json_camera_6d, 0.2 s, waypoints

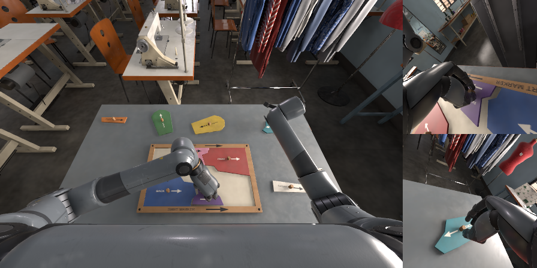R 393 -70 773, 2 53 85, 63 -66 40, 19, tips 16 29 124, 25 64 125, 6 65 125, -13 41 67. L 14 230 586, 2 58 82, -76 -52 39, 4, tips 17 -36 123, 24 -57 124, 6 -56 123, -14 -43 56. Base. Head 0 56. Camera 663, 0 -56 -83
{"right": {"position": [0.393, -0.070, 0.773], "rotation": [-0.773, -0.527, 0.353, 0.634, -0.661, 0.402], "gripper": 0.019, "thumb": [0.016, 0.029, 0.124], "index": [0.025, 0.064, 0.125], "middle": [0.006, 0.065, 0.125], "ring": [-0.013, 0.041, 0.067]}, "left": {"position": [0.014, 0.230, 0.586], "rotation": [-0.650, 0.629, -0.427, -0.760, -0.520, 0.391], "gripper": 0.004, "thumb": [0.017, -0.036, 0.123], "index": [0.024, -0.057, 0.124], "middle": [0.006, -0.056, 0.123], "ring": [-0.014, -0.043, 0.056]}, "base": [0.000, 0.000, 0.000], "head": [-0.001, 0.977]}

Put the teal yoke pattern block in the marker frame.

{"right": {"position": [0.397, -0.067, 0.782], "rotation": [-0.768, -0.533, 0.354, 0.639, -0.663, 0.390], "gripper": 0.018, "thumb": [0.017, 0.029, 0.124], "index": [0.025, 0.064, 0.125], "middle": [0.006, 0.065, 0.125], "ring": [-0.013, 0.041, 0.066]}, "left": {"position": [0.014, 0.230, 0.586], "rotation": [-0.650, 0.629, -0.426, -0.760, -0.519, 0.391], "gripper": 0.000, "thumb": [0.020, -0.056, 0.115], "index": [0.023, -0.045, 0.119], "middle": [0.006, -0.047, 0.119], "ring": [-0.013, -0.043, 0.056]}, "base": [0.000, 0.000, 0.000], "head": [-0.002, 0.977]}
